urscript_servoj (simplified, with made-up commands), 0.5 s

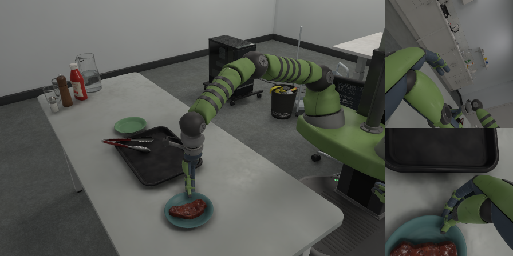R joints -3 65 14 50 143 -76 -33, 815 -125 23, 32 44 -84, -48 -69 -54, 7, tips 15 34 146, 23 57 144, 6 55 141. L joints 36 10 -1 129 97 69 -56, 540 316 277, 30 -95 10, -95 -29 13, 118, tips 15 27 141, 23 -110 144, 6 -110 144. Torso joints 299. Camera 1210 548 742, -45 -73 -51, -84 54 -4
right: servoj([-0.0478, 1.1262, 0.2510, 0.8743, 2.4939, -1.3307, -0.5684])
right: rq_move(240)
right: set_thumb([0.015, 0.034, 0.146])
right: set_index([0.023, 0.057, 0.144])
right: set_middle([0.006, 0.055, 0.141])
left: servoj([0.6210, 0.1767, -0.0211, 2.2464, 1.6935, 1.2070, -0.9691])
left: rq_move(0)
left: set_thumb([0.015, 0.027, 0.141])
left: set_index([0.023, -0.110, 0.144])
left: set_middle([0.006, -0.110, 0.144])
set_torso([0.299])

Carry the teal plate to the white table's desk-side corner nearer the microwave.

right: servoj([-0.0427, 1.1247, 0.2511, 0.8852, 2.4932, -1.3203, -0.5666])
right: rq_move(255)
right: set_thumb([0.017, 0.058, 0.142])
right: set_index([0.021, 0.042, 0.138])
right: set_middle([0.006, 0.052, 0.141])
left: servoj([0.6208, 0.1762, -0.0210, 2.2458, 1.6934, 1.2063, -0.9680])
